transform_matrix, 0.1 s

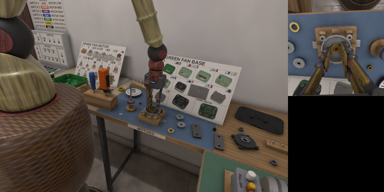R 383 -330 65, 0 0 -100, 11 99 1, 25. Base. Camera -242 -489 484, 83 28 -48, 33 -94 3
matrix: -0.994 0.106 0.002 0.383 0.106 0.994 0.005 -0.330 -0.001 0.005 -1.000 0.065; gripper: 0.025
base: 0.000 0.000 0.000

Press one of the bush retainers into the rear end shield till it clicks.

matrix: -0.994 0.106 0.003 0.384 0.106 0.994 0.004 -0.330 -0.002 0.004 -1.000 0.066; gripper: 0.033
